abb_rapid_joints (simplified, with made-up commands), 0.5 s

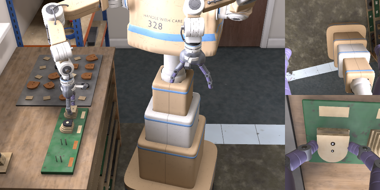R joints 85 50 -106 90 -71 -4 116, 384 -388 859, -1 -2 -100, 97 24 -2, 43, tips 0 -30 146, 0 30 147. L joints 131 11 -119 89 -72 40 -106, 412 161 1123, 0 0 -100, 0 -100 0, 126, tips 0 75 146, 0 -74 147. Torso joints 551. Base. Camera 1635 372 2022, -75 -25 -61, -29 96 -3
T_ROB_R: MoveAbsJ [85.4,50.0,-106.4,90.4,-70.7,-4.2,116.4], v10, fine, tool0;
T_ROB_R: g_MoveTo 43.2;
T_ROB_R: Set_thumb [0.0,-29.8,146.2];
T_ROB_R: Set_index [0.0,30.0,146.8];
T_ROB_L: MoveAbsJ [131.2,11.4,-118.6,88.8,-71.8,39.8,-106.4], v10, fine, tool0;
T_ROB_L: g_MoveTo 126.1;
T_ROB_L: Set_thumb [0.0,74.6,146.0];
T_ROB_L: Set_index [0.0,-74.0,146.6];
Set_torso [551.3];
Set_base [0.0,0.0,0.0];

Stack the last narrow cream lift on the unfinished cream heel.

T_ROB_R: MoveAbsJ [83.8,49.6,-106.6,89.1,-69.2,-4.8,115.6], v30, fine, tool0;
T_ROB_R: g_MoveTo 50.1;
T_ROB_R: Set_thumb [0.0,-34.3,146.4];
T_ROB_R: Set_index [0.0,34.7,147.1];
